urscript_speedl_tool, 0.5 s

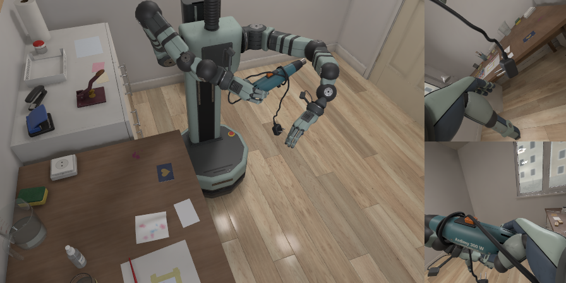R 168 634 793, 83 48 29, 39 -11 -92, 21, tips 11 16 102, 18 54 105, 7 47 103, -10 46 100. L 316 850 785, -11 98 -14, 71 18 68, 81, tips 13 11 103, 18 -89 104, 3 -90 105, -11 -90 102. Camera 1025, 0 74 67, 100 0 0

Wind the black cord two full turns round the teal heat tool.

speedl(in_tool([0.000, 0.000, 0.000, 0.00, 0.00, 0.00]), a=5) # right
rq_move(234) # right
set_thumb([0.000, 0.000, 0.000]) # right
set_index([0.000, 0.000, 0.000]) # right
set_middle([0.000, 0.000, 0.000]) # right
set_ring([0.000, 0.000, 0.000]) # right
speedl(in_tool([0.000, 0.000, 0.000, 0.00, 0.00, 0.00]), a=5) # left
rq_move(0) # left
set_thumb([0.000, 0.000, 0.000]) # left
set_index([0.000, 0.000, 0.000]) # left
set_middle([0.000, 0.000, 0.000]) # left
set_ring([0.000, 0.000, 0.000]) # left
